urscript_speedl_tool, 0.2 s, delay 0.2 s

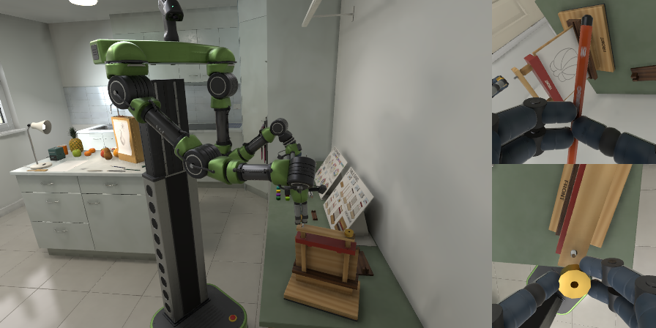R 168 468 820, 9 97 21, -3 21 -98, 18, tips 0 -19 145, 12 14 147, -12 18 146. L 220 425 1125, 11 69 -71, 68 47 56, 0, tips 0 7 128, 12 -7 130, -12 -7 130. Base. Camera 1618, -1 32 95, 100 3 0

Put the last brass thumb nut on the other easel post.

speedl(in_tool([0.030, 0.002, 0.027, -0.05, -0.03, 0.00]), a=5) # right
rq_move(249) # right
set_thumb([0.000, 0.000, 0.000]) # right
set_index([0.000, 0.000, 0.000]) # right
set_middle([0.000, 0.000, 0.000]) # right
speedl(in_tool([0.000, 0.000, 0.000, 0.00, 0.00, 0.00]), a=5) # left
rq_move(255) # left
set_thumb([0.000, 0.000, 0.000]) # left
set_index([0.000, 0.000, 0.000]) # left
set_middle([0.000, 0.000, 0.000]) # left
set_base([0.000, 0.000, 0.00])
